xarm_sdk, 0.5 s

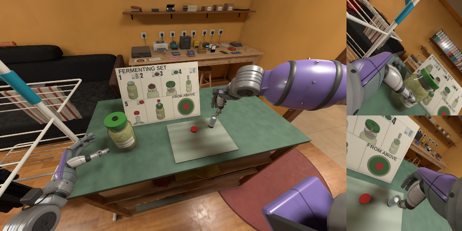R 463 -375 133, 0 0 -100, 91 -42 0, 38, tips 15 21 124, 24 73 125, 6 73 125, -10 40 66. L 485 137 119, 49 -86 -14, -87 -49 1, 92, tips 15 6 125, 21 -101 125, 4 -101 125, -13 -102 122. Base. Head -23 44. Camera 163 -32 491, 66 -27 -70, -38 -92 0
right.set_servo_cartesian([463.1, -374.9, 132.7, -179.7, -0.2, 65.3])
right.set_gripper_position(333)
right.move_thumb(14.7, 20.5, 124.4)
right.move_index(24.1, 72.8, 125.0)
right.move_middle(5.9, 73.4, 125.2)
right.move_ring(-9.8, 40.2, 66.2)
left.set_servo_cartesian([485.0, 136.7, 119.1, 177.6, -82.0, -58.1])
left.set_gripper_position(816)
left.move_thumb(15.2, 6.4, 124.8)
left.move_index(20.8, -100.6, 125.5)
left.move_middle(4.1, -101.0, 125.1)
left.move_ring(-12.5, -102.1, 121.7)
base.move(0.0, 0.0, 0.0)
head.move(-22.6, 44.4)

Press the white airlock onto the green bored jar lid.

right.set_servo_cartesian([463.0, -378.4, 114.3, -179.9, 0.0, 65.3])
right.move_thumb(14.6, 20.5, 124.5)
right.move_index(24.2, 72.9, 124.9)
right.move_middle(5.8, 73.6, 125.2)
right.move_ring(-9.8, 40.2, 66.5)
left.set_servo_cartesian([485.4, 136.9, 118.9, 177.4, -82.0, -57.9])
left.set_gripper_position(827)
left.move_thumb(15.3, 7.4, 124.6)
left.move_index(20.8, -101.7, 125.6)
left.move_middle(4.1, -101.2, 124.9)
left.move_ring(-12.4, -101.9, 121.7)
base.move(0.1, 0.1, 0.0)
head.move(-22.5, 44.3)
